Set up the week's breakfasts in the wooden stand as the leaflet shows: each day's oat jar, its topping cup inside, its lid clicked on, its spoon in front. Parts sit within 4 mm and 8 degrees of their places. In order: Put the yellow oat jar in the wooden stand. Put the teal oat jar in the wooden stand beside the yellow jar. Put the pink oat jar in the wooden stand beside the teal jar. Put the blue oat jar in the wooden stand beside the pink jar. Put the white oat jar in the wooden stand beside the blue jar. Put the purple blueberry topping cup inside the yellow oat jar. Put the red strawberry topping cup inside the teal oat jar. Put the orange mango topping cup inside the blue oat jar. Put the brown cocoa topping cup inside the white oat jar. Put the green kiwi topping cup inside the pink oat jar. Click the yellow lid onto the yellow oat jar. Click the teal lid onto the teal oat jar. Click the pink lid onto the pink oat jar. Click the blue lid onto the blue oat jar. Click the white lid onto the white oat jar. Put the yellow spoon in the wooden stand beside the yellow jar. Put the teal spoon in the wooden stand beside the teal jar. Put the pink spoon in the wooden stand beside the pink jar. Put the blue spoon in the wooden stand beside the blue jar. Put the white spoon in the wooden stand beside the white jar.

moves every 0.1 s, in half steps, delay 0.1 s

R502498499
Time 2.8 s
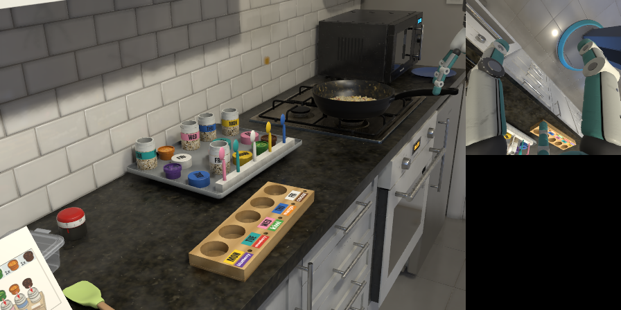C522 R648585568500600500439500421158t500410647i585472647m553573647r447573647l415472647e653470481

R487494492501504502500t500504500i496501500m498497500r502497500l504501500
R464488484502510503500t500507500i493502500m496494500r504494500l507502500
R437480475505518504500t500510500i491503500m494492500r506492500l509503500
R412472465508526504500t500510500i491503500m494492500r506492500l509503500
R402468461509530506500t500508500i490503500m494492500r506492500l510503500
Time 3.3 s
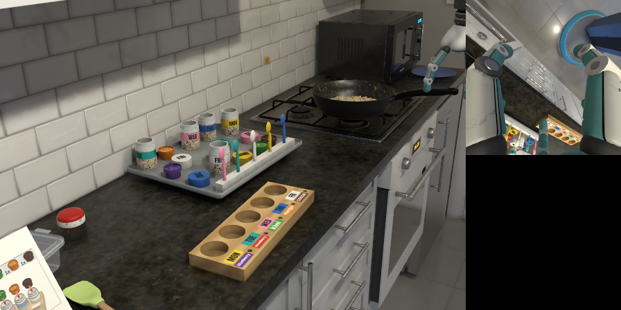C522 R637582565498600503431501428145t500419647i577475647m547565647r453565647l423475647e652469477

R400468459510532507500t500506500i490503500m494492500r506492500l510503500
R417474464508526507500t500505500i490504500m494491500r506491500l510504500
R439480475504518505500t500506500i490504500m494491500r506491500l510504500
R466488488502510503500t500507500i490504500m494491500r506491500l510504500
R488494497t500507500i490503500m493491500r507491500l510503500
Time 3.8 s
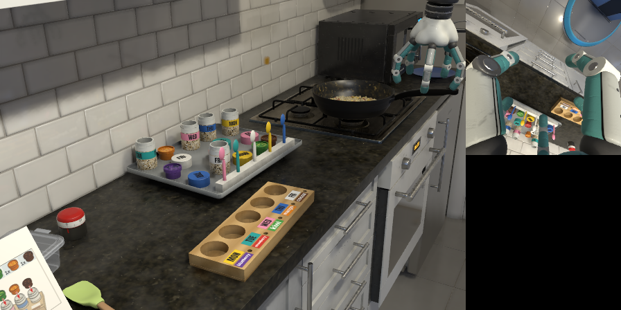C522 R615575556496599511416503446117t500430647i562480647m538552647r462552647l438480647e652467465

Rt500508500i489503500m493491500r507491500l511503500
Rt500508500i489503500m493491500r507491500l511503500
Rt500509500i489504500m493491500r507491500l511504500
Rt500508500i489504500m494491500r506491500l511504500
Rt500509500i495502500m497495500r503495500l505502500
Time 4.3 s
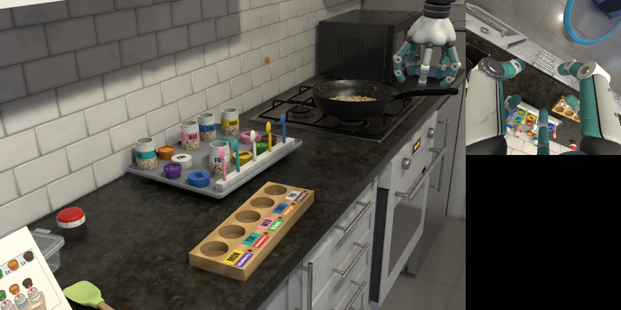C522 R614575556495599511416502447086t500443647i546485647m528539647r472539647l454485647e652467465

Rt500510500i496501500m497496500r503496500l504501500
Rt500511500
Rt500502499i494502499m496495499r504495499l506502499
Rt500506498i488504497m493491497r507491497l512504497
Rt500501500i499500500m500500499r500500499l501500500
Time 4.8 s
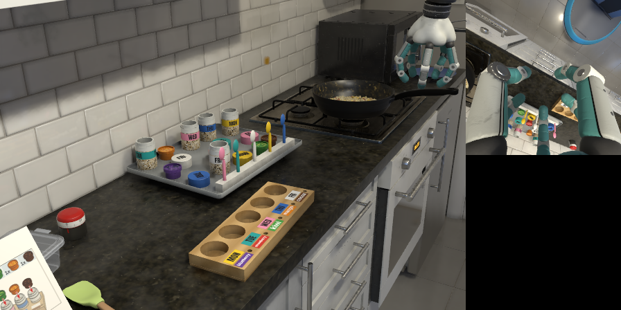C522 R614575556495599511416502447068t500455647i538488647m523532647r477532647l462488647e652467465

Rt500503501i504499501m503503501r497503501l496499501
R502498499t500501501i506498501l494498501
Rt500501500m502503501r498503501e502510496
R503498500e504518492
R503496500e505524489
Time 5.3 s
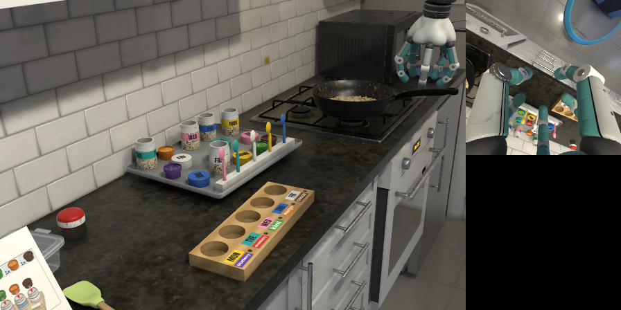C522 R614575556495599511416502446068t500458647i540487647m525534647r475534647l460487647e652467464

Re505526489
Re505530489
Re506534488
Re505538486
Re506540488
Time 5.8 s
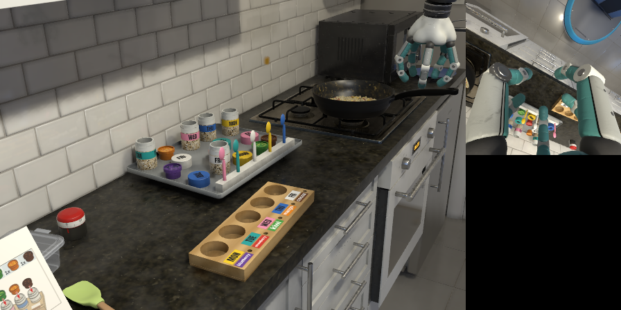C522 R614575556495599511416502447068t500458647i540487647m525534647r475534647l460487647e653475461

Re505540489
Re505540489
Re503540490
R502500499e504540492
Re502538493
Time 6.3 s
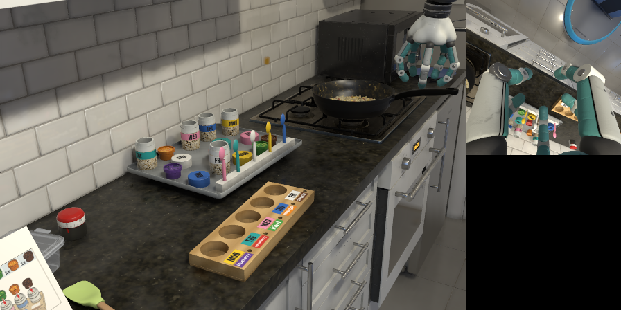C522 R614575556495599511416502447068t500458647i540487647m525534647r475534647l460487647e655488457

Re502534496
Re500528497
Re502522499
R501502502e500516500
Re500510500
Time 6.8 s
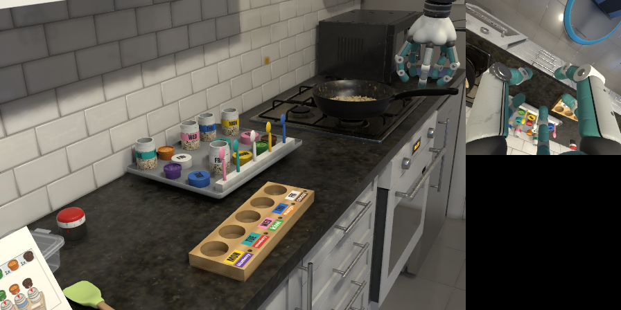C522 R614574556495599511416502447068t500458647i540487647m525534647r475534647l460487647e655495456

hold
hold
hold
R502500499 B502499500
B509498501
B518496503
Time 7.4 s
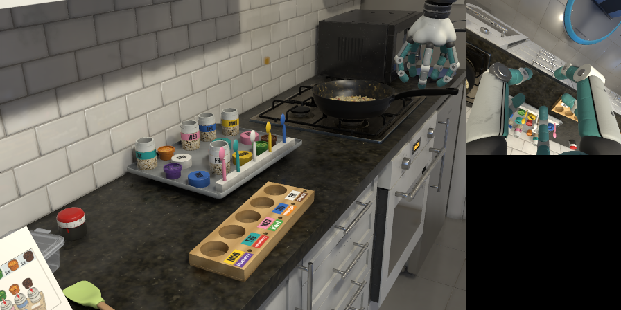C522 R614575556495599511416502447068t500458647i540487647m525534647r475534647l460487647e655496456

B527494504
B534492505
B541491506
B546490507
B550489508
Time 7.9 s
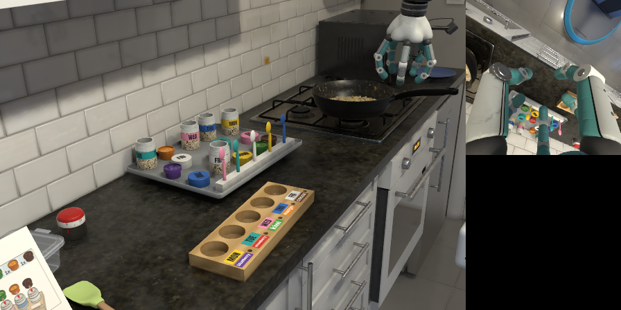C522 R602575567495599511416502445068t500458647i540487647m525534647r475534647l460487647e645496468

B552488508
B553488508
B552488508
B550489508
B546490507
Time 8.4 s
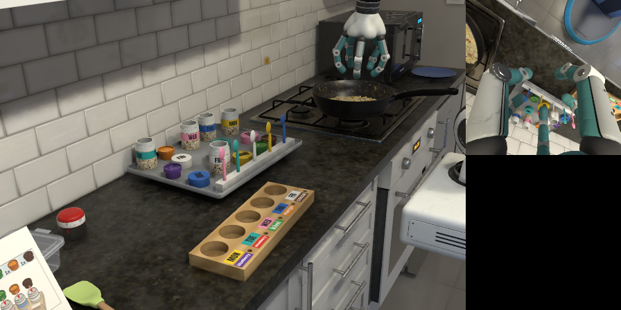C522 R580575588495599511418502443068t500458647i540487647m525534647r475534647l460487647e626496490

B541491506
B534492505
B527494504
B519496503
B510498502
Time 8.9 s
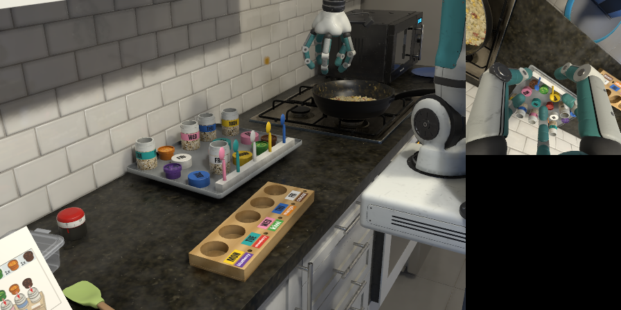C522 R563575603495599511419502441068t500458647i540487647m525534647r475534647l460487647e611496505

hold
hold
hold
hold
hold
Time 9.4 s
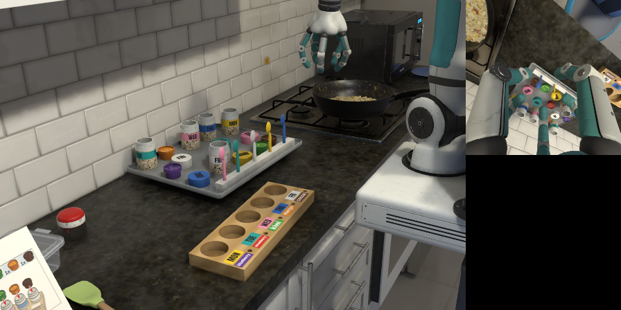C522 R561575604494599511420502441068t500458647i540487647m525534647r475534647l460487647e609496507

hold
hold
R484512512t500498500i502499500m501501500r499501500l498499500
R463528531t500495500i505498500m503504500r497504500l495498500
R441544549498500501500
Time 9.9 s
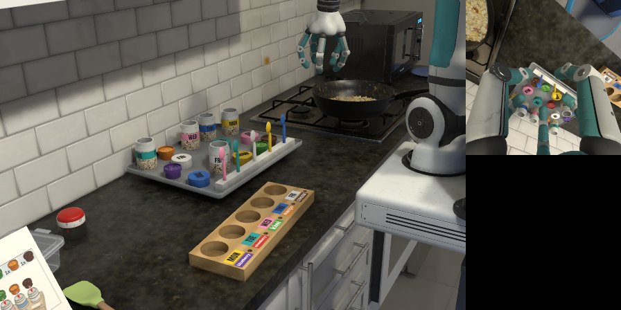C522 R559576605494599511420502441069t500458647i540487647m525534647r475534647l460487647e608496509

R427554557i503499500l497499500
R420560564497500502500
R416558565497500502500
R415554568498500504500
R413552569496500505500
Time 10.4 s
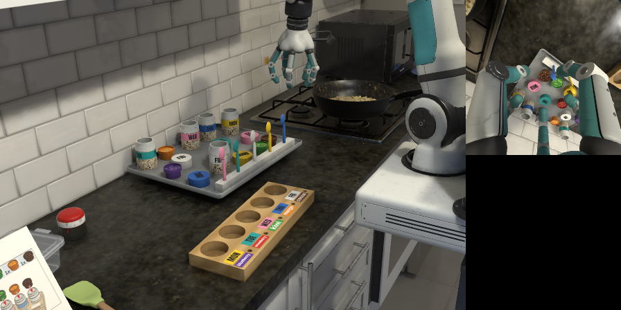C522 R539590621494600508420500441078t500453647i544485647m528538647r472538647l456485647e594501532

R413550569496500505500
R410546568496500505500
R409542566496500505500
R409540566498500504500
R418536561498500504500
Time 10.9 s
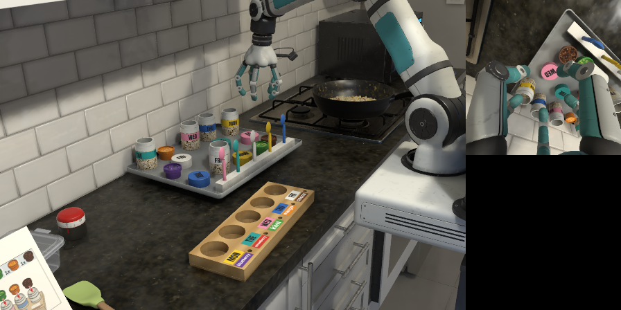C522 R514604639492600503420495441078t500453647i544485647m528538647r472538647l456485647e576518556

R425532554498500504500
R437526547
R452522537499500503500
R472512523
R490504506
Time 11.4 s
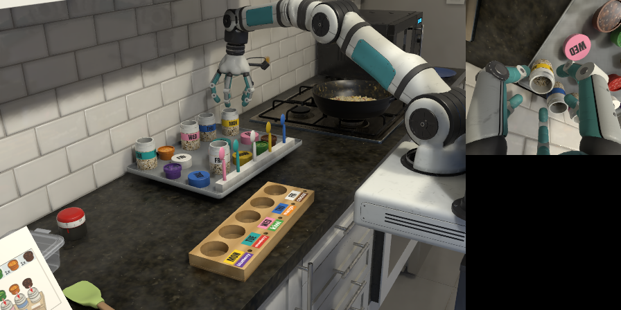C522 R495613653490600500420492441078t500453647i544485647m528538647r472538647l456485647e562544571

hold
hold
R502498499
hold
R502502499t500502500i498501500m498498500r502498500l502501500
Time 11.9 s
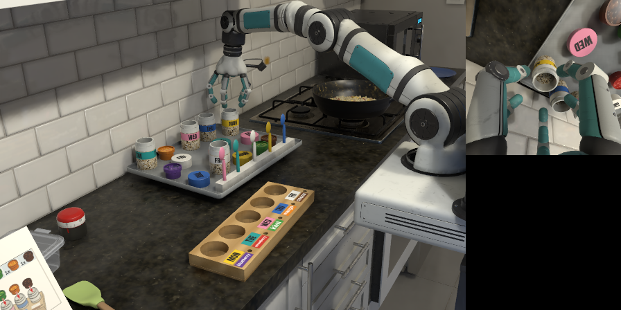C522 R493614654489599500420492441078t500453647i544485647m528538647r472538647l456485647e561547573

R501518494t500505500i495502500m497495500r503495500l505502500
R499538491t500505500
R499552494t500505500i495502500m497495500r503495500l505502500
R501556497t500505500i495501500m496495500r504496500l505501500
R503542498t500505500i495501500r504496500l505501500
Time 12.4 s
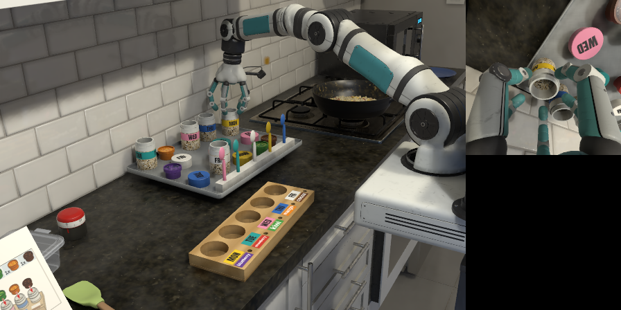C522 R493623654490599500420492441066t500459647i539488647m524533647r476533647l461488647e560549573

R503524498t500505500i495501500m496496500r504495500l505501500
Rt500505500i495502500m496495500r503495500l505502500
R502502499t500502500i501500500r503495500l505502500
R502500499500498500500t500500499i501500500m500499500r500499500l505502500
Rt500505498i493502498m496494497r504494497l505502498
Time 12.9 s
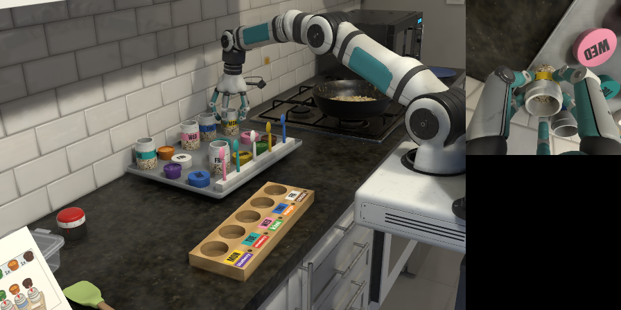C522 R493628654489599500420492441055t500464647i535488647m521529648r480528647l467489647e560549573

Rt500511496i485505495m491487494r509488494l512504495
Rt500516494i479507491m486481490r513482490l519506491
hold
R502498499500498500500
R502496499m488482491
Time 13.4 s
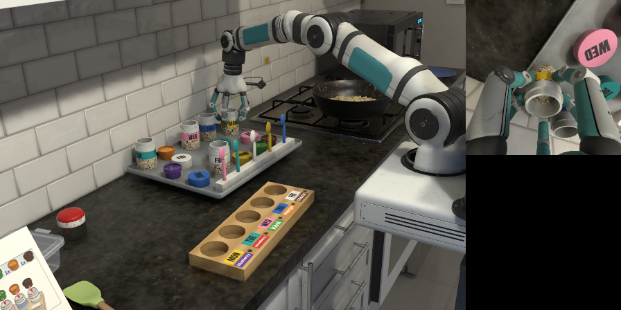C522 R493628654490599500420492440052t500465646i534489646m519528647r480527646l468489646e560549573

R504490495
R506476480
R512460459
R517444430
R520434407
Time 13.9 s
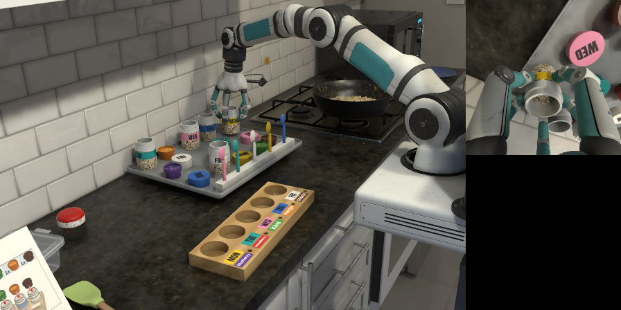C522 R494624650490599500421492439052t500465646i534489646m519528647r480527646l468489646e562542570

R518432394502500499500
R515438389
R511444387
R509446383
R508450381499502498500
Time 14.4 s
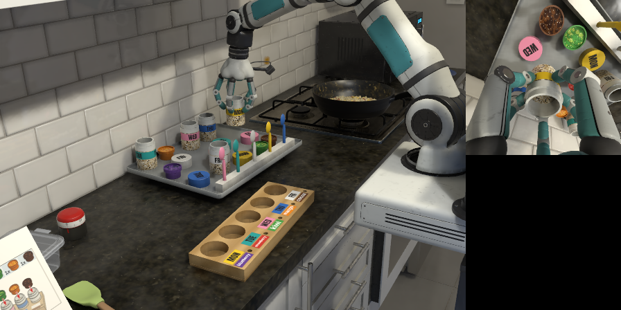C522 R498608621490599501421492439052t500465646i534489646m519528647r480527646l468489646e571516549

R507456380501502497500
R503462377m489481491r513484492l518507492
R501466377
R500472375498500497500
R497480375
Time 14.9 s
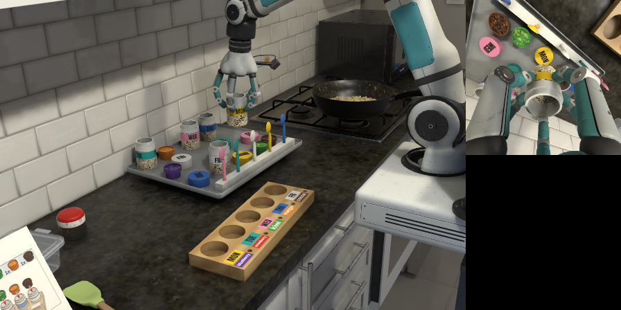C522 R499597588490600502420494440052t500465646i534489646m520528647r481527646l468489646e582502528

R494486374499500498500
R494494374499500498500
R494502374500502496500
R492508375
R491516376
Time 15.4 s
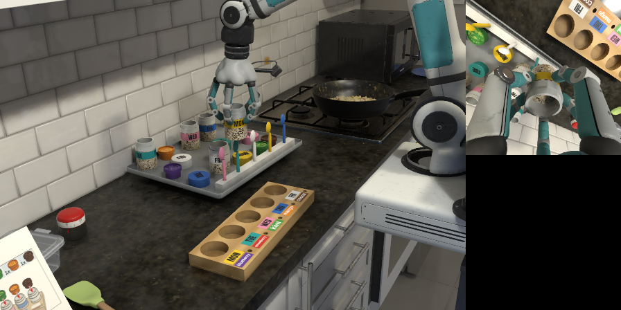C522 R498595553493600503419496441052t500465646i534489646m520528647r481527646l468490646e591498515

R490524379499500498500
R488532380
R485538382498500497500
R483546383
R481550387
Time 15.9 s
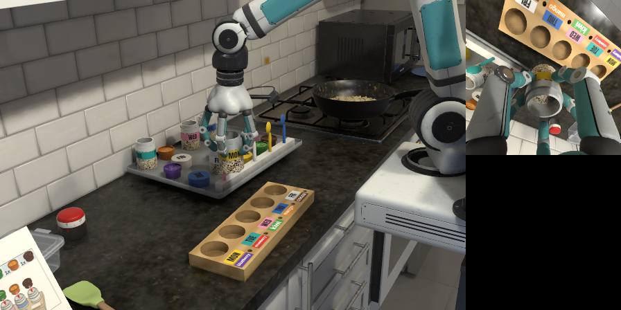C522 R495603519496600504419499441052t500465646i534489646m520528647r481527646l468490646e590498510

R479554391499502498500
R475558393
R473560397497500499500
R469554406497500499500
R473540427497500499500
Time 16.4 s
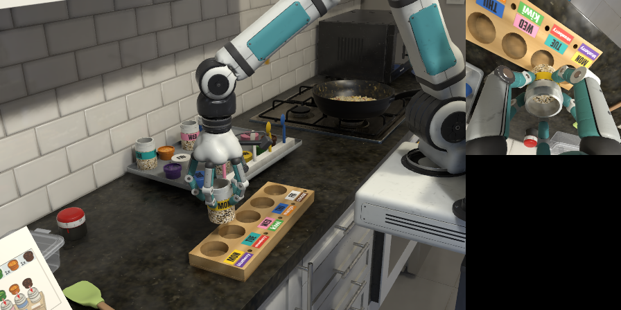C522 R488619489498600504419500442052t500465646i534489646m520528647r481527646l468490646e575503502

R479526452
R490512476
hold
hold
hold
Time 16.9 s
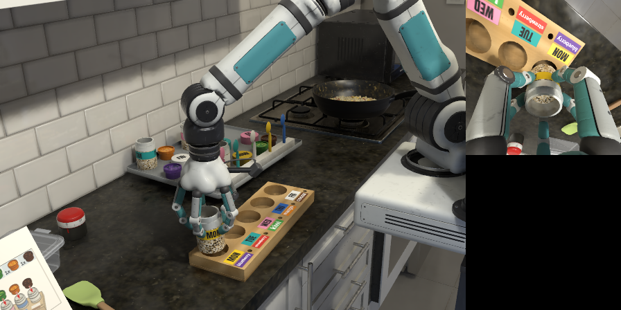C522 R483626477498600503419500442052t500465646i534489646m520528647r481527646l468490646e567507497

Ri481508493r511483492l519506492
hold
R506498499499500498500
R511498498
R509500499
R504502500
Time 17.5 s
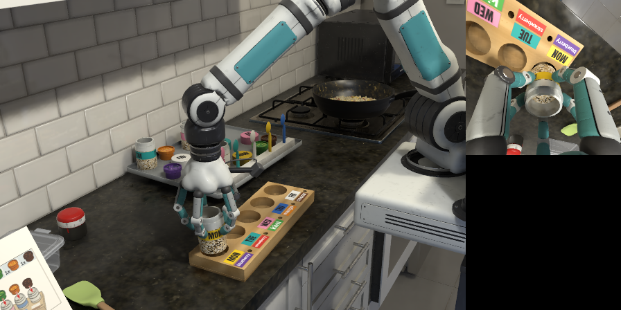C522 R484626477499600502419500442052t500465646i534489647m520528647r481526646l469489646e568507497

R503504501
R503506501
R503506501499500503500
R503506501499500506500
R506506501498500508500
